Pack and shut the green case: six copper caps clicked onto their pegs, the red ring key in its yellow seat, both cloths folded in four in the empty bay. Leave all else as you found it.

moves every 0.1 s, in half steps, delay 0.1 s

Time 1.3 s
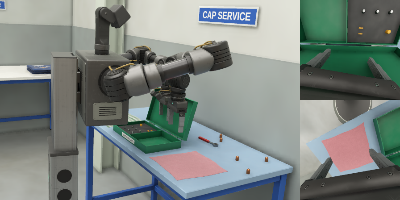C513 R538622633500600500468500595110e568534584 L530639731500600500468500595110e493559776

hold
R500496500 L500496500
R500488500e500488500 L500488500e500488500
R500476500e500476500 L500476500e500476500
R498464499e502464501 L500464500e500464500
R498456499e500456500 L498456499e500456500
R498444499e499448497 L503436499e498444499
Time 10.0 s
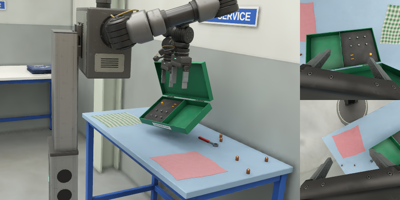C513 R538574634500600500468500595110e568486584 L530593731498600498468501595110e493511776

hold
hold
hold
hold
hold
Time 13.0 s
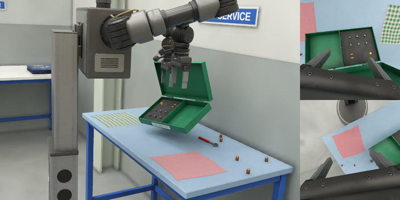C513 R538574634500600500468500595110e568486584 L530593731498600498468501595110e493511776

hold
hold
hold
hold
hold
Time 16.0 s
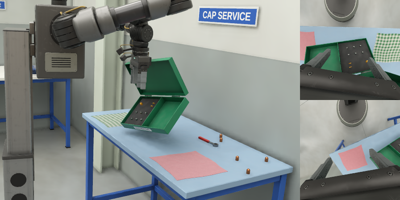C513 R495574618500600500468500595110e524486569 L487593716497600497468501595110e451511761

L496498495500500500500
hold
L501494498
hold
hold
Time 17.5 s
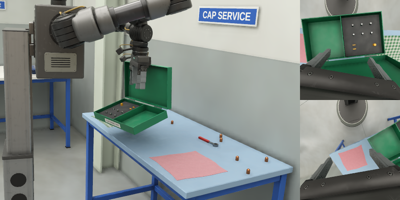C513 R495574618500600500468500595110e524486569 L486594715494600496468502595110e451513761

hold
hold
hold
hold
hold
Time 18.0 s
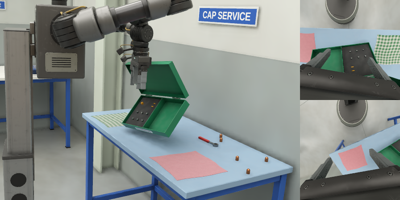C513 R495574619500600500468500595110e524486569 L487595716494600495468503595110e450513762

hold
hold
hold
hold
hold
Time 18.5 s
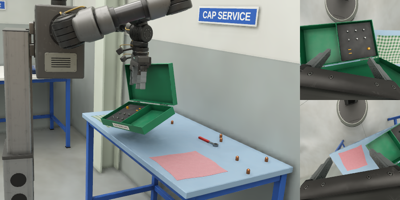C513 R495574618500600500468500595110e524486569 L486594715494600496468502595110e451513761

hold
hold
hold
hold
hold
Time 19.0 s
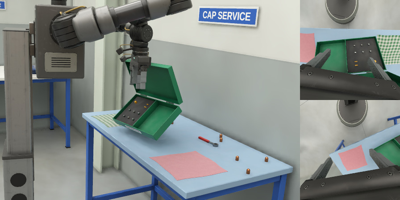C513 R495574619500600500468500595110e524486569 L487595716494600495468503595110e450513762

hold
hold
hold
hold
hold
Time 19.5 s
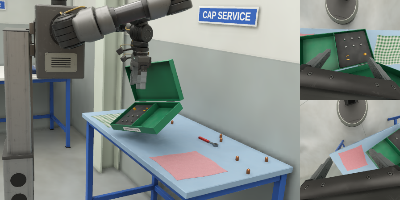C513 R495574618500600500468500595110e524486569 L487594715493600495468502595110e451513761

hold
hold
hold
hold
hold
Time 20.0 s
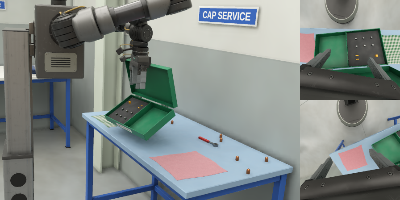C513 R495574619500600500468500595110e524486569 L486594716495600496468503595110e450513762

hold
L496486494
L496492495e502480496
L496496498e502480496
L497498501e502482496
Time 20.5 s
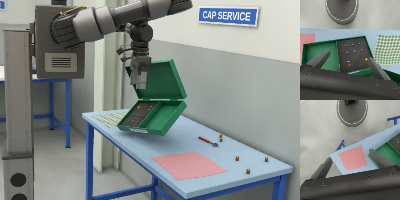C513 R495574618500600500468500595110e524486569 L487595716494600495468503595110e451513761

L498498499506502492500e500484500
L499498502
L501496503504504493500e499482497
L503490504
L504488502503504495500e500474496
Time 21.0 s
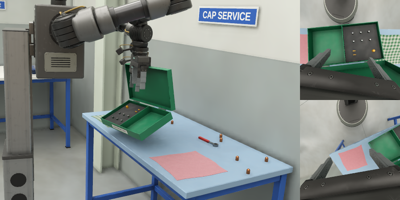C513 R495574618500600500468500595110e524486569 L486598716495600496470502595110e451511761

L500486500505504496500e499472497
L501486498505506494500e499472497
L498486499e499476497
L498488499505504494500
L499486502506504492500
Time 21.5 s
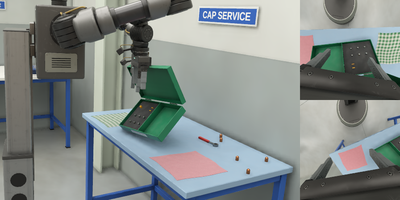C513 R495574619500600500468500595110e524486569 L487599717494600495473503596110e451507760

L499488502506506492500
L501488503
L501488503505502494500
L503488504504502493500
L504488502
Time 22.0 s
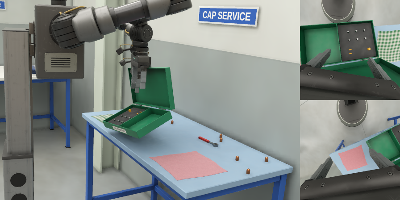C513 R495574618500600500468500595110e524486569 L487600717494600496477502597110e452507760

L502488501
L501488498
L499488497
hold
L498488495
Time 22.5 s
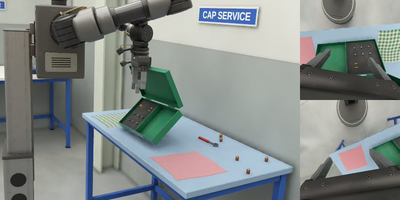C513 R495574619500600500468500595110e524486569 L487601718494600495478504597110e451508760

L497488496
L496488498505500494500
L498488499
L500488500
hold
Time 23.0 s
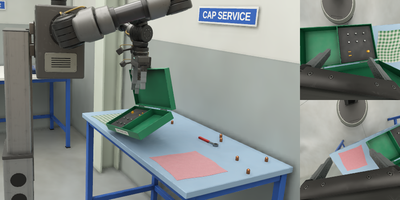C513 R495574618500600500468500595110e524486569 L487602718494600496478503598110e452509760

L503488499
L501488498
L501488498
L499488497
hold
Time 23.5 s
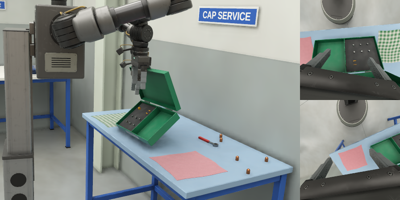C513 R495574619500600500468500595110e524486569 L487603718494600495478503597110e452509760

L496488498
L496488498
L498488499
L499488497
L501488498
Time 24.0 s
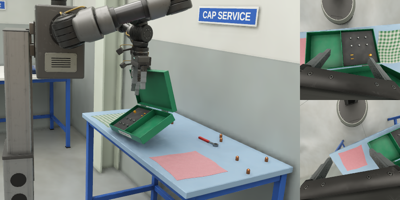C513 R495574619500600500468500595110e524486569 L487603718494600495478503597110e452510760

L501488498
hold
L500488500
L500490500
L498490499
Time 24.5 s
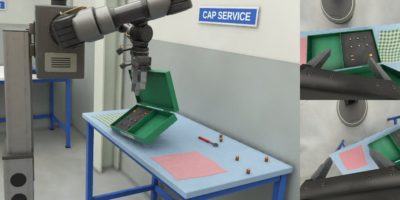C513 R495574618500600500468500595110e524486569 L487604718494600496478503597110e452510760

hold
hold
hold
hold
hold
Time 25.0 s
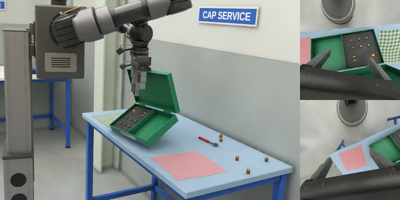C513 R495574618500600500468500595110e524486569 L487605718494600496478503598110e452511760

hold
L501486498
L505488498
L510490498
L517494497506500492500
L521496498
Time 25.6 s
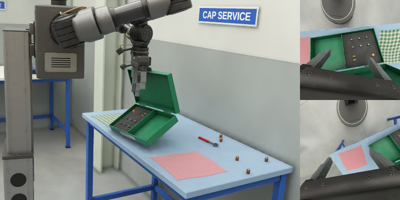C513 R495574618500600500468500595110e524486569 L488605718494600496478503598110e453511760

L525498495506500492500
L528500494505500491500
L528502494505500489500
L528502494
L529504492506500492500
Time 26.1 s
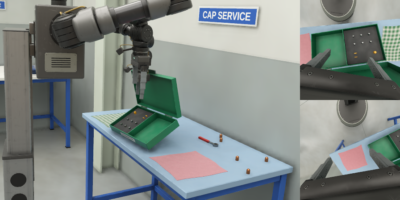C513 R495574618500600500468500595110e524486569 L494608717496600497478502598110e456513757

L528504494506500492500
L530502502
L534502513
L534502517504500493500
L533504519e508494493
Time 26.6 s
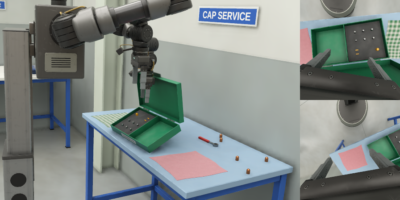C513 R495574618500600500468500595110e524486569 L501613717497600498478501598110e461516753

L533506519e509498491
L533508519
L534508517
L532508516
L532510516
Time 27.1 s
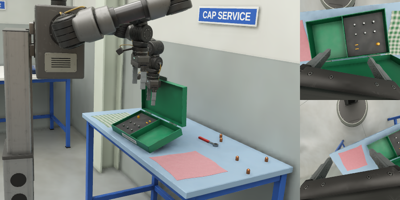C513 R495574618500600500468500595110e524486569 L510617722498600498478501598110e464519749

L532510516
L532512516
L532512516
L530512516
L528512516
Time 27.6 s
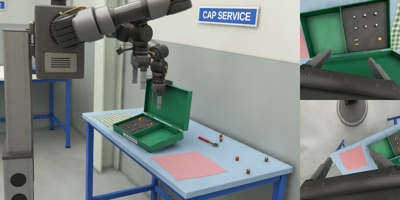C513 R495574618500600500468500595110e524486569 L518623727498600498478501598110e468523745

L527512514
L525510513
L523510512
L521510511
L520508510
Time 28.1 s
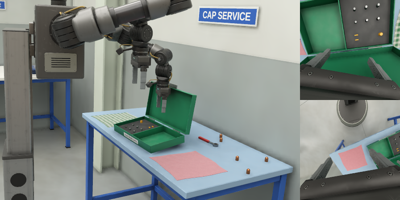C513 R495574618500600500468500595110e524486569 L524628731499600498478502598110e472528739

L518506509
L516506508
L514506507
L514506507
L512506506
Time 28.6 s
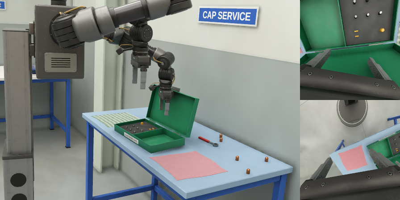C513 R495574618500600500468500595110e524486569 L528633733499600498478502598110e474533734

L509506505
L504506502
L502506501
L500508500
L498512499
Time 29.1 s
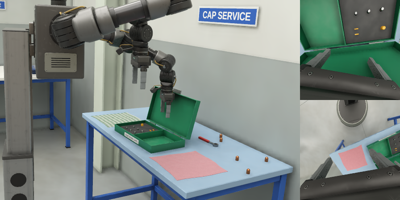C513 R495574618500600500468500595110e524486569 L530636734500600499478501598110e476536730

L498514499
hold
L499504502
hold
L498500499
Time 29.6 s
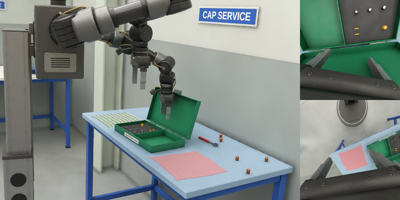C513 R495574618500600500468500595110e524486569 L530638734500600500478501598110e476538729

hold
hold
L490502493
L478502486500500500490
L462500478e477480545
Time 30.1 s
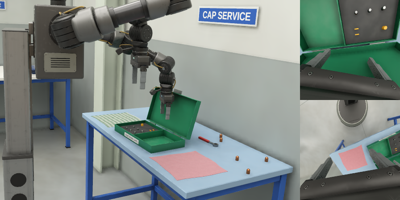C513 R495574618500600500468500595110e524486569 L529638733500600500478500598110e475538730

L451498468500500500471e476478546
L439496462
L436494458500502500460
L456490466500510500460
L481488477500520500466
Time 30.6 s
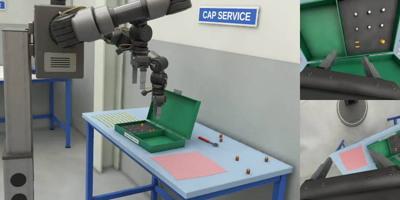C513 R495574618500600500468500595110e524486569 L517638726501600500478500598066e469534742

L497488485499530502500
L497488485499538502500
L497488485499540502500
L496488487500540500500
L496488487500540500500e507480495
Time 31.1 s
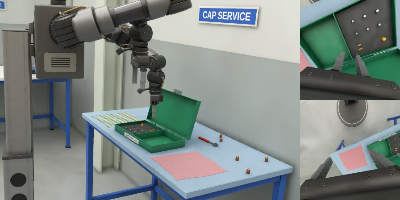C513 R495574618500600500468500595110e524486569 L514635721500600500504500600032e469530743

L496488487500540500500e507480495
L497488485500540500500e508478493
L495490484500540500500
L494490486500540500500
L491488486500540500500
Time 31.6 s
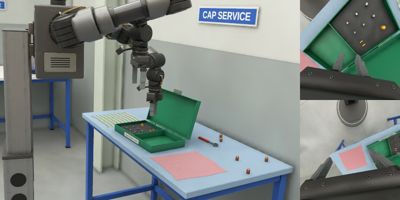C513 R495574618500600500468500595110e524486569 L513632718501600500538500592032e470526741

L491490486500540500500
L492490485500540500500
L492490485500540500500
L492490485500540500500
L492492485500540500500e500496500
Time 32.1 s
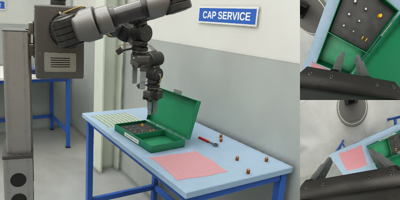C513 R495574618500600500468500595110e524486569 L511630714501600500568500574032e471522741

L494492486500540500500e500498500
L492492485500540500500
L492490485500540500500
L495490484500540500500
L497490485500540500500
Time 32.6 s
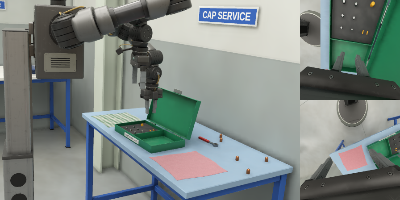C513 R495574618500600500468500595110e524486569 L510628710501600500589500546032e471520740

L497490483500540500500
L499490484500540500500e504500497
L499490484500540500500e504500497
L499490484500538500500
L499490484500532500500
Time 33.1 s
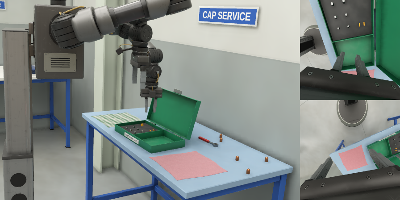C513 R495574618500600500468500595110e524486569 L509625706501600499599500513032e472518739

L499490484500524500500
hold
L500498496500504500500
hold
hold
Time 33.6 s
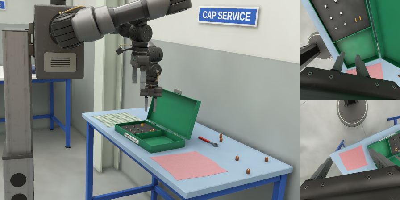C513 R495574618500600500468500595110e524486569 L509624703501600499600499495032e473516737

hold
B500500505
B500500519
L497498501 B500500537
B500500550
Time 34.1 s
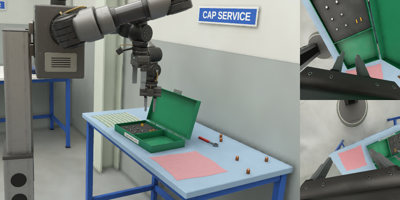C513 R495574620500600500466500594110e525486571 L507624705500600500600500498032e471516739

L496500507 B500500552
R497500505 B500500546
B500500530
B502500514
L505498491 B510500511
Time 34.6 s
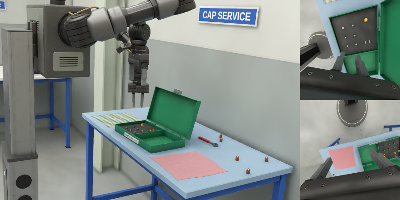C513 R492574637500600499451501587110e531486593 L490624724501600499599499514032e449516750

R505500494 B523500523
R506502505 L504504505 B536501539
B546502551
L503510517 B553503558
B555503560
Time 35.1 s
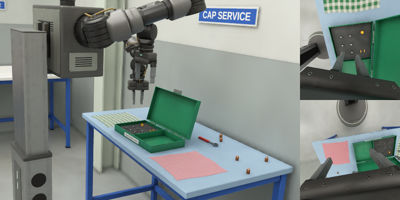C513 R502574653500600501441500581110e546486616 L491623739501600500597499525032e447516762

B553503556
B548502551
B538502541
B525501527
L497496496 B512501512
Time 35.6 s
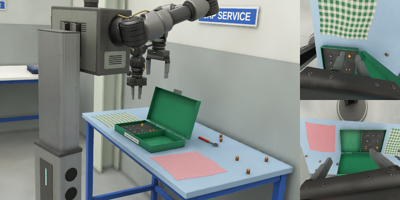C513 R515574691500600500426500568110e565486661 L487624772501600499590500544032e438516784

R496496491 L497494492 B509500505
L499492488 B518501510
B532501518
B543501523
L506514519 B551501526
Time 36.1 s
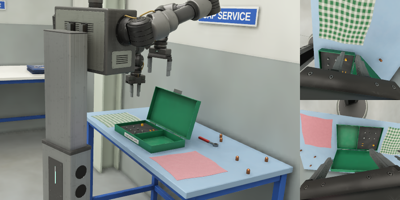C513 R518573700501600501423500563110e571486677 L485622780501600501587499549032e438516793

B554502529
L497500501 B552502529
B545501524
B536501518
L500494491 B523501512
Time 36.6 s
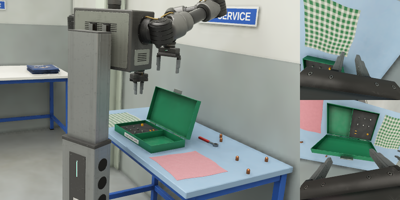C513 R530574734500600499417500555110e584486712 L489624810501600499582500558032e440516814

B509500505
hold
hold
hold
hold
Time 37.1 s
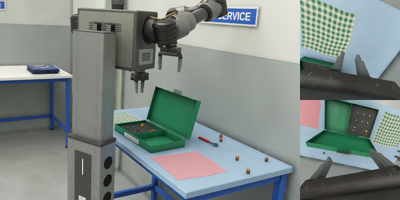C513 R532574739500600500416500554110e586486720 L490624814501600500581500559032e440516819

hold
hold
hold
hold
hold
